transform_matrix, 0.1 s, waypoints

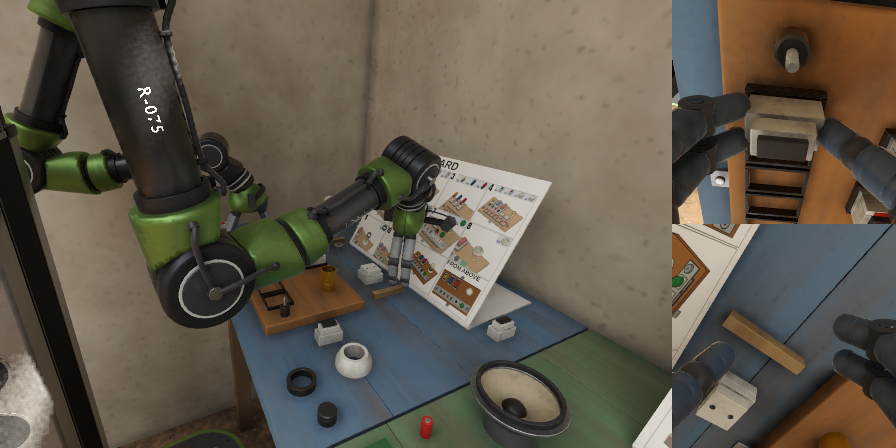R 513 -152 893, 0 0 -100, -77 -63 1, 57, tips 0 -38 145, 12 36 147, -12 36 147. L 299 138 870, -3 -11 -99, 100 -8 -2, 37, tips 0 27 144, 12 -27 146, -12 -27 146. Base. Camera 73 -599 1226, 49 79 -36, 85 -52 3
right matrix: 0.633 -0.774 -0.005 0.513 -0.774 -0.633 -0.003 -0.152 -0.001 0.005 -1.000 0.893; gripper: 0.057; thumb: 0.000 -0.038 0.145; index: 0.012 0.036 0.147; middle: -0.012 0.036 0.147
left matrix: 0.073 0.997 -0.029 0.299 0.991 -0.076 -0.113 0.138 -0.115 -0.021 -0.993 0.870; gripper: 0.037; thumb: 0.000 0.027 0.144; index: 0.012 -0.027 0.146; middle: -0.012 -0.027 0.146
base: 0.000 0.000 0.000

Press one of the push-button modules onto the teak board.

right thumb: 0.000 -0.037 0.145; index: 0.012 0.036 0.146
left matrix: 0.064 0.998 -0.029 0.298 0.990 -0.067 -0.121 0.138 -0.123 -0.020 -0.992 0.859; gripper: 0.023; thumb: 0.000 -0.001 0.133; index: 0.012 -0.003 0.137; middle: -0.012 -0.003 0.138
base: 0.001 -0.001 -0.001
